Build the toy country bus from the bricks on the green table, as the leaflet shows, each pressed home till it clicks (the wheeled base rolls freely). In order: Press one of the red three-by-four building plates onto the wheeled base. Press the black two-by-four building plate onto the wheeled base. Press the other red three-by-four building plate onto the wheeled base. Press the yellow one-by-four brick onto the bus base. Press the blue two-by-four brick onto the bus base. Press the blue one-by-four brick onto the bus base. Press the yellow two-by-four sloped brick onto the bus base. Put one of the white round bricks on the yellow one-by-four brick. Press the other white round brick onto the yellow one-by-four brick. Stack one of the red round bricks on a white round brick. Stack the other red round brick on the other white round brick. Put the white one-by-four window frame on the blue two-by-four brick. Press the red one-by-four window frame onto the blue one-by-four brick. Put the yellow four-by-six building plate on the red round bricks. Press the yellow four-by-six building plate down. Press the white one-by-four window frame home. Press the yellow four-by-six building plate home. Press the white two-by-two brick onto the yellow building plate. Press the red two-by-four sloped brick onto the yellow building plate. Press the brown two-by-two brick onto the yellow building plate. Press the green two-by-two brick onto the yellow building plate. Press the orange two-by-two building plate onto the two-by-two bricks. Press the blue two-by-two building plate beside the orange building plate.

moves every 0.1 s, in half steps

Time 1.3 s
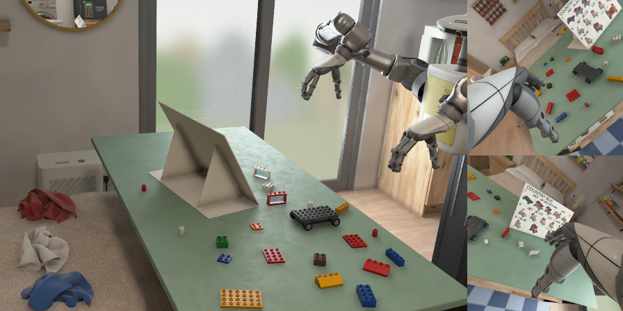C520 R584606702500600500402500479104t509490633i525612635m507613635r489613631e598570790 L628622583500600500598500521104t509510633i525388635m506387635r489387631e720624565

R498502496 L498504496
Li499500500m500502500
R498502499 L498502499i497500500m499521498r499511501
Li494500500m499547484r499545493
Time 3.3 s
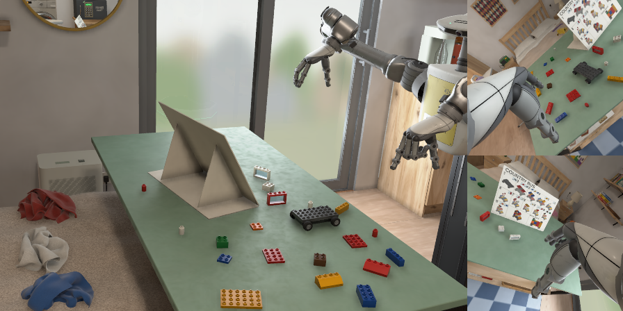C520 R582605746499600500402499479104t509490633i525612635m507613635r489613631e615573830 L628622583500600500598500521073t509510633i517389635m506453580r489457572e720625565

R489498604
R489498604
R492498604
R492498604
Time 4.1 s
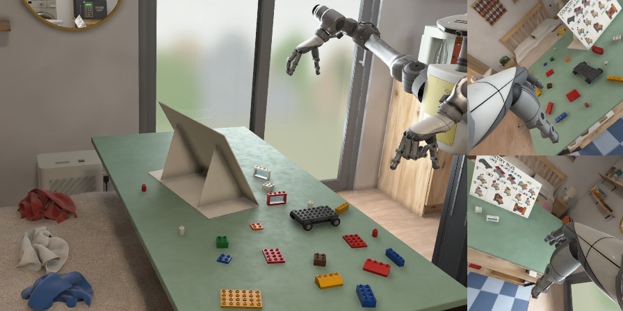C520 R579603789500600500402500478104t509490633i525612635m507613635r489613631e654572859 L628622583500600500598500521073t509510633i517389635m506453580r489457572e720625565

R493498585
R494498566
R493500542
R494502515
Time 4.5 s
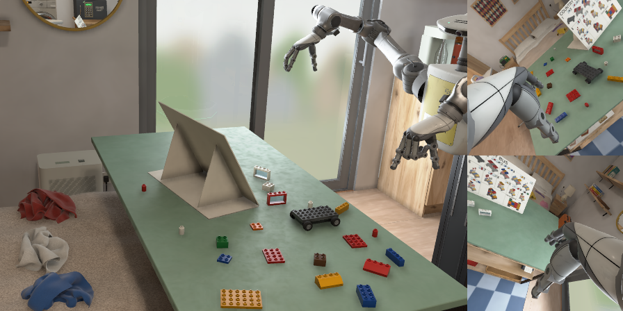C520 R579603804500600500402500479104t509490633i525612635m506613635r489613631e666568862 L628622583500600500598500521073t509510633i517389635m506453580r489457572e720625565

hold
hold
hold
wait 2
R496502492
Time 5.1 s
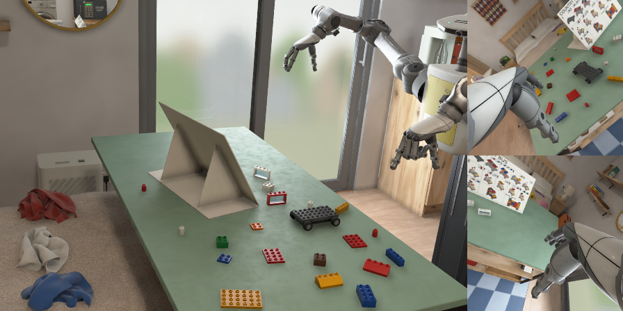C520 R579603805500600500402500479104t509490633i525612635m507613635r489613631e667568862 L628622583500600500598500521073t509510633i517389635m506453580r489457572e720625565

hold
hold
hold
hold
B500503499
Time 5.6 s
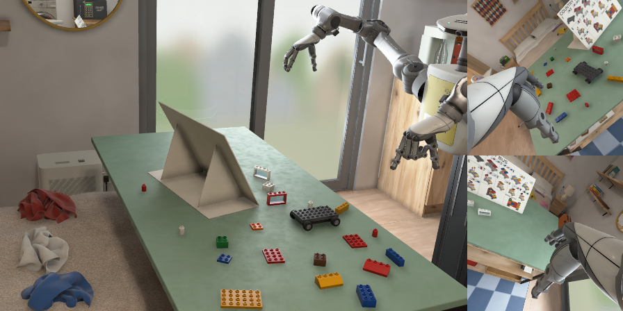C520 R578603804500600500402500479104t509490633i525612635m506613635r489613631e666568862 L628622583500600500598500521073t509510633i517389635m506453580r489457572e720625565

B501510496
R498502492 B501518493
B501527489
B501534487
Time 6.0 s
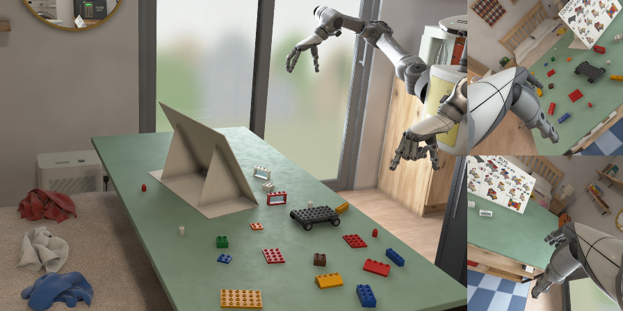C520 R581603801500600499402500481104t509490633i525612635m506613635r489613631e669569856 L626621578500600499598500520073t509510633i517389635m506453580r489457572e718625558

B501542484
B501548482
R494502494501500498500 B501554479
B501559477
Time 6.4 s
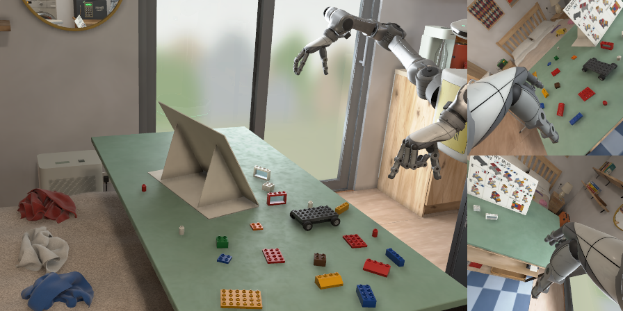C520 R587603789500600500401500485104t509490633i525612635m507613635r489613631e679569839 L622622565500600500599500515073t509510633i517389635m506453580r489457572e712625539

B502564475
B503568474
B503571473
B503572472
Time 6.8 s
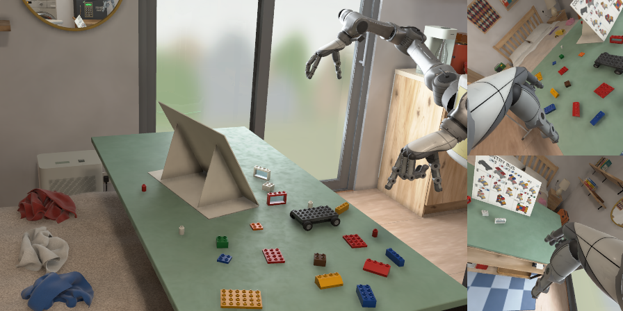C520 R597603772500600500400500493104t509490633i525612635m506613635r489613631e692569813 L615622546500600499600500507073t509510633i517389635m506453580r489457572e702625512

B504572472
B505572472
B505571474
B505569475
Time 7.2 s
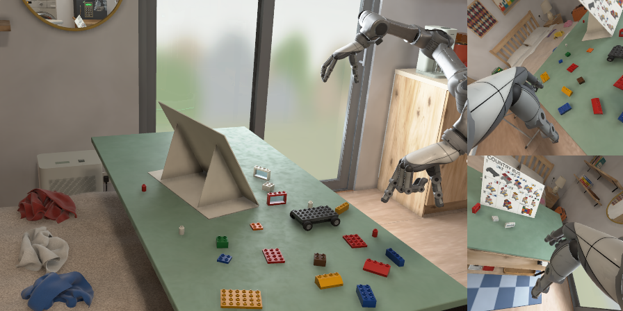C520 R610601748499600501400499502104t509490633i525612635m507613635r489613631e704570786 L606621522499600500600501498073t509510633i517389635m506453580r489457572e688624485

B505565475
B504560475
B502554477
B501548480
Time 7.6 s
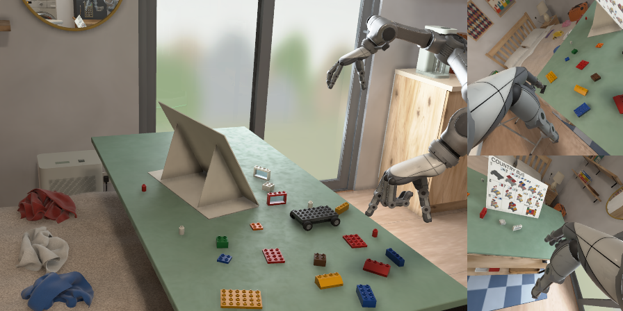C520 R612603733501600500400501509104t509490633i525612635m507613635r489613631e711570761 L594622507500600500600500492073t509510633i517389635m506453580r489457572e674623462

B501541484
B501535486
B501527489
B501519492
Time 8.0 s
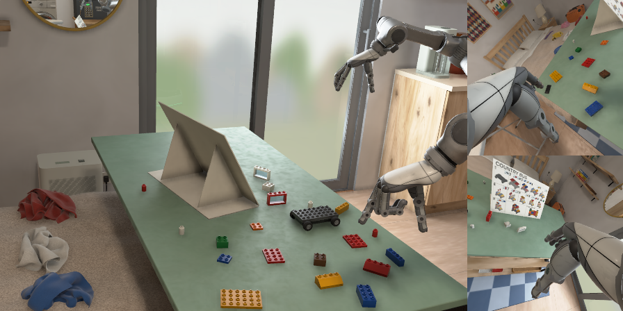C520 R616603720500600500401500514104t509490633i525612635m507613635r489613631e715570746 L587622496500600500599500487073t509510633i517389635m506453580r489457572e665623449

B500511496
hold
hold
hold
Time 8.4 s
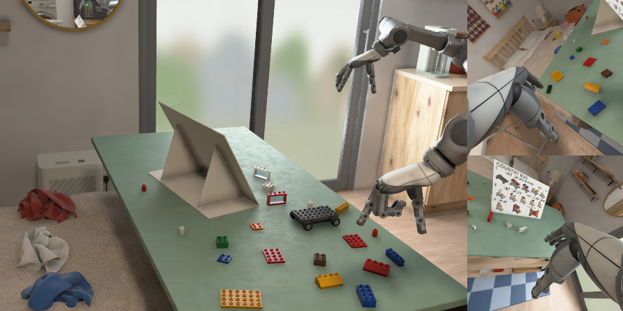C520 R617603719500600500401500514104t509490633i525612635m506613635r489613631e716570744 L587622494500600500599500486073t509510633i517389635m506453580r489457572e664623447

hold
hold
hold
hold
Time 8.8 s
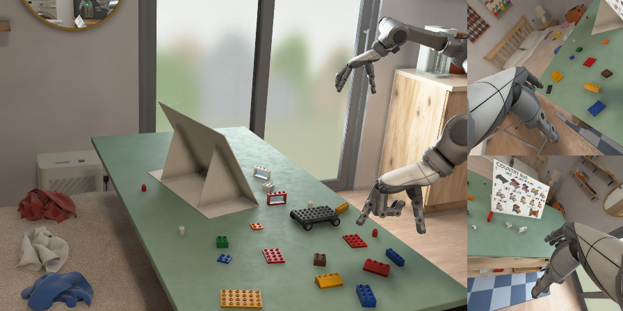C520 R617603719500600500401500514104t509490633i525612635m507613635r489613631e716570744 L586622494500600500599500486073t509510633i517389635m506453580r489457572e664623447

hold
hold
R496504499 L484512517500508500500t501497501i500502501
L469524534500518500500t501493501i500505501
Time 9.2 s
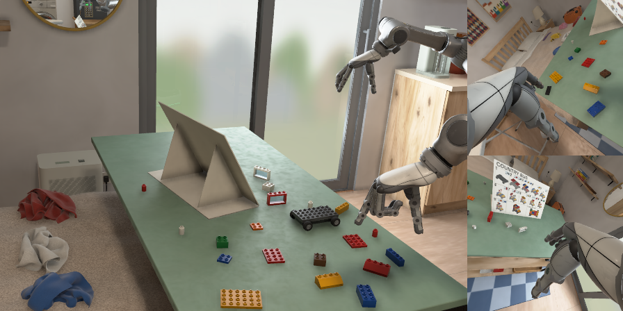C520 R617603719500600500401500514104t509490633i525612635m507613635r489613631e716570744 L585623497500600499598500482070t509508634i517391635m506453580r489457572e663623447

L454534551500526500500t502490501i500508501
L448540561500532500500t502490500i500509500
L443546570502536500500t501491500i499509500
L439548571502538500500t500496499i499505499
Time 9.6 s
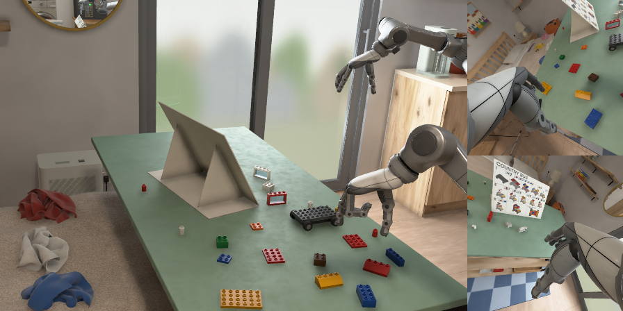C520 R617603719500600500401500514104t509490633i525612635m506613635r489613631e716570744 L576630508500600498593499462053t511497634i516402636m506453580r489457572e653627452

L439548571502538500500t500492500i500508500m500500499r500500499
L439548571504538501500t500501500i500499500m500499500r501500500
L439548571504538501500t500499499i500501499m500500501r501500500
L439548569502538500500t500492500i500507500m501500500r500500499
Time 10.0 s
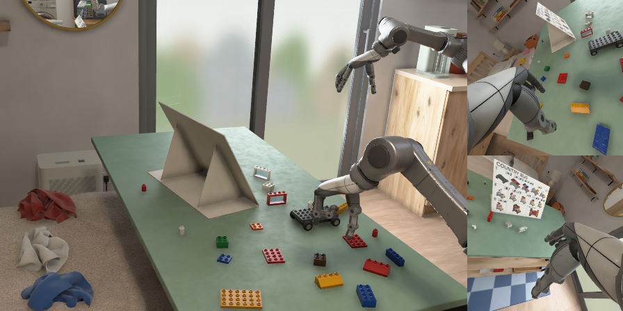C520 R617603719500600500401500514104t509490633i525612635m507613635r489613631e716570744 L563641525501600499576499435047t512493634i516406635m507453580r490457571e640632462

L439546569501538502500t501480499i501520499m500500497r499500497
L439548571501538502500t500498500i500501500m500500499r499500500
L439548571502536500500t499497499i500501499m500500499r500500499
L439548571502536500500t499511499i500489499m500500502r500500502
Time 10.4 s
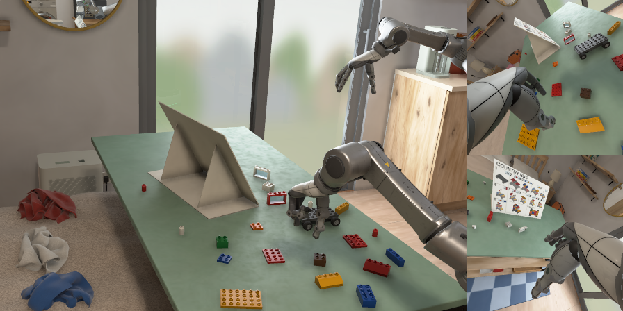C520 R617603719500600500401500514104t509490633i525612635m506613635r489613631e716570744 L551650540501600499556499417034t513484633i516414635m507453579r489457570e627636475

L439548569501538502500i500493499
L439546569501538502500
L442544566502536500500
L448540559502532500500
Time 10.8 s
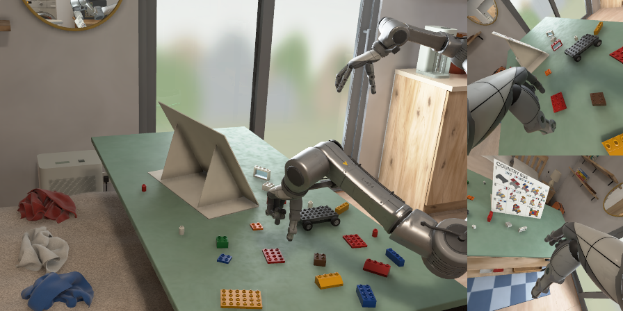C520 R617603719500600500401500514104t509490633i525612635m507613635r489613631e717570744 L539659554501600500531500405045t512491633i516407634m507453580r489457571e616636492

L458534545500524502500
R496500499 L468524531500516502500
L480514516
L489506503
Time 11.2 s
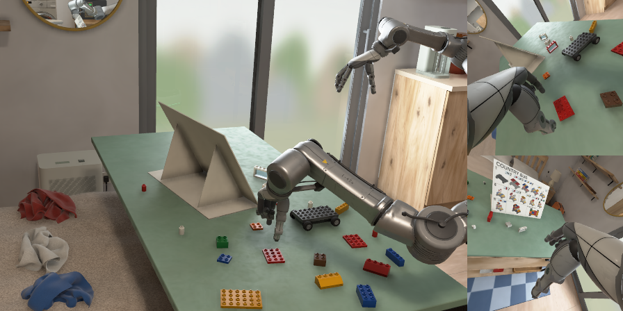C520 R617603719500600500401500514104t509490633i525612635m506613635r489613631e717570744 L535663560500600500521499402045t512491633i516407634m507453580r489457571e610634502

hold
hold
hold
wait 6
L490506498
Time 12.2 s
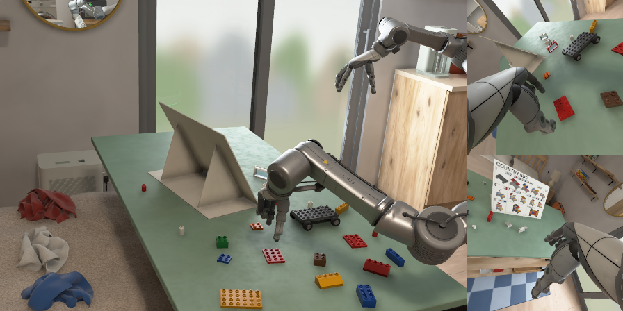C520 R617603719500600500401500514104t509490633i525612635m507613635r489613631e717570744 L535663560500600500521500402045t512491633i516407634m507453580r489457571e610635502

L488508497
hold
hold
hold
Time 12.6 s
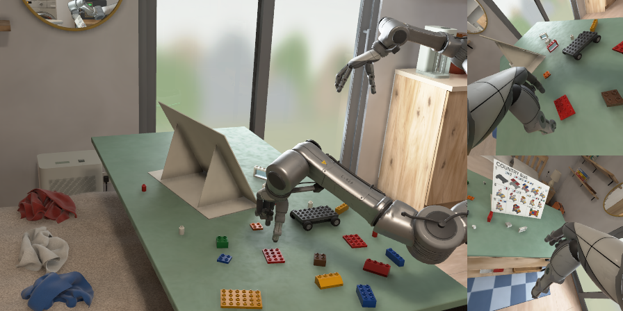C520 R617603719500600500401500514104t509490633i525612635m507613635r489613631e717570744 L534663560500600500521500402045t512491633i516407634m507453580r489457571e610634503

L497520505500502500500t499503501i500497501
L499540514500504500500i500496501
L499560514502506500500
L496568509502506500500
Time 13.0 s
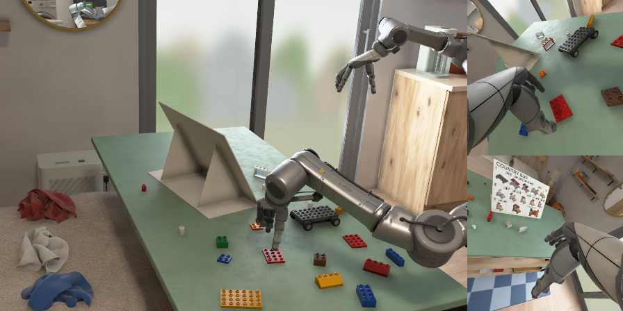C520 R617603719500600500401500514104t509490633i525612635m506613635r489613631e717570744 L535670562500600500519500402050t511495634i516403635m507453580r489457571e610638504

L495570505
L495564503500502500500
L494550500500502500500
L494536499
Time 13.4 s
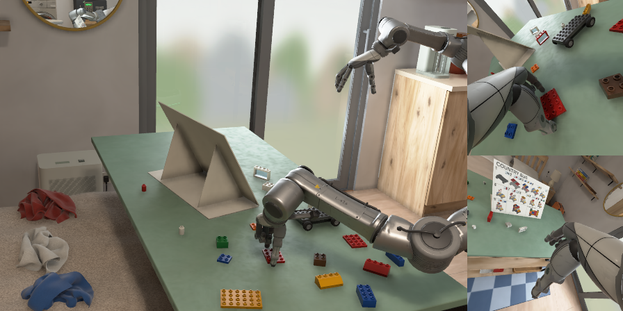C520 R617603719500600500401500514104t509490633i525612635m507613635r489613631e717570744 L535682563500600500516500401050t511495634i516403635m507453580r489457571e612643507

L494522499
hold
hold
Li500500501
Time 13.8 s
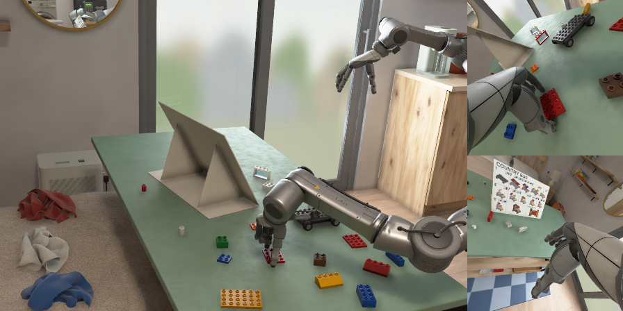C520 R617603719500600500401500514104t509490633i525612635m507613635r489613631e716570744 L535683564499600500516500401051t511495634i516403635m507453580r489457571e612643507

hold
hold
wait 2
Lt501494497i500502500
Lt501493495i500503498
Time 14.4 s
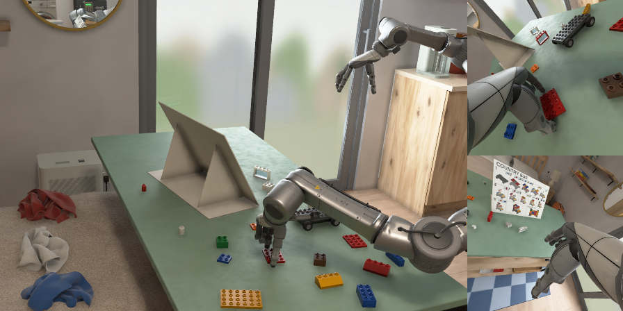C520 R617603719500600500401500514104t509490633i525612635m507613635r489613631e716570744 L535683563499600501516501401049t511494633i516404636m507453580r489457571e612643507

Lt501493495
Lt501495495i500506496
Lt501495495i500508495
Lt501496495i500509495
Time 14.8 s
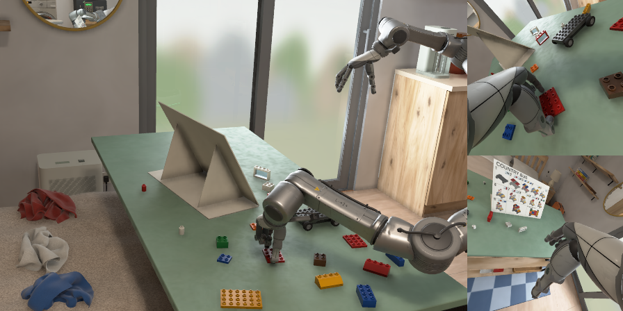C520 R617603719500600500401500514104t509490633i525612635m507613635r489613631e716570744 L535684564499600501516501401040t513485627i516405632m507453580r489457571e612643507

Lt501497496i501508495
Lt500499501i501503501
Lt499497503i501507501m500500499r500500499
Lt500496503m500500497r500499497
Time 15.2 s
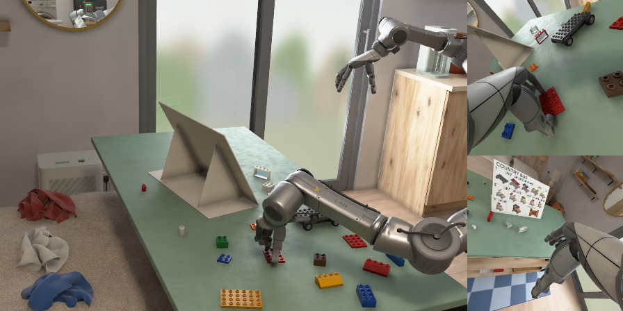C520 R617603719500600500401500514104t509490633i525612635m507613635r489613631e717570744 L535684563500600500516500401035t514483625i516411629m507453580r489457571e612643507

Lt500496501i501508499
Lt500496500m500500497r500500498
Lt500496500
Lt500496500r500500499
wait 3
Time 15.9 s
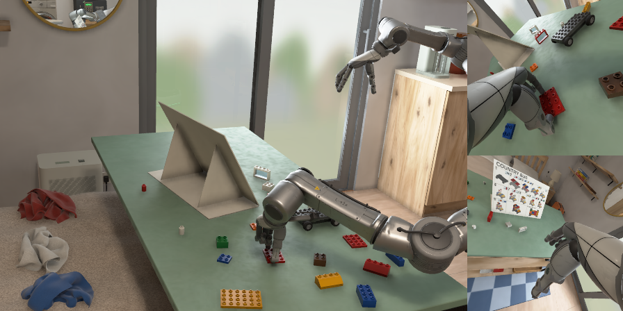C520 R617603719500600500401500514104t509490633i525612635m507613635r489613631e716570744 L535684563500600500516500401034t514483626i516413629m507453576r489456567e612643507

L493508496
L493506496
L493504496
L494500499
L494496499
L494486499t500494499i500506499m500500499r500500499
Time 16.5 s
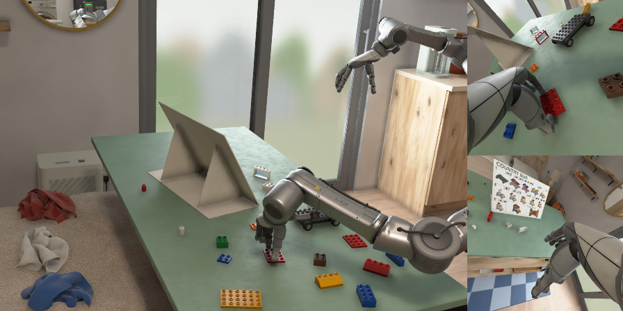C520 R617603719500600500401500514104t509490633i525612635m507613635r489613631e716570744 L535683563500600500516500401032t514482626i517415628m507453576r489456567e612643507

L492474498t500493499m500500498r500500498
L494470499t500492499i500507499
L494474499t500491498i501509498m500500498r500499498
L494484499t500490498i501510498
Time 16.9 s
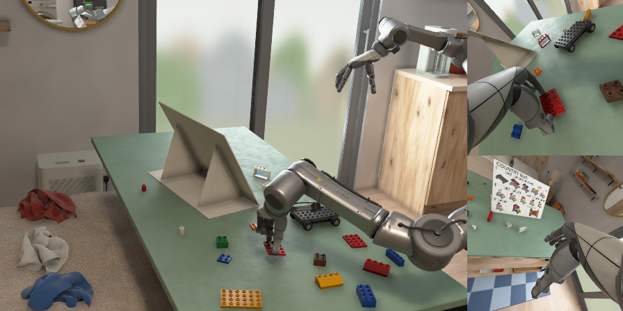C520 R617603719500600500401500514104t509490633i525612635m507613635r489613631e717570744 L535677563500600500516500401032t514482626i516415628m507453574r489456565e611640506

L492494498t500490498i501511498m500500498
Lt500489498i501512498r500500499
Lt500488497i501513497
Lt501487497i502514497m500499499r500500498
